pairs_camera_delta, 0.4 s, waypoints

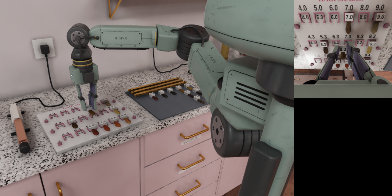R -213 23 857, 0 89 45, 82 -26 51, 21. Base. Camera 476, 1 -89 -45

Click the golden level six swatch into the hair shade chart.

position x=-22 y=+18 z=-3 rotation rx=+0.3 ry=-0.3 rz=+0.2 grip=-9 | base forward=+0 left=+0 turn_left=+0.0
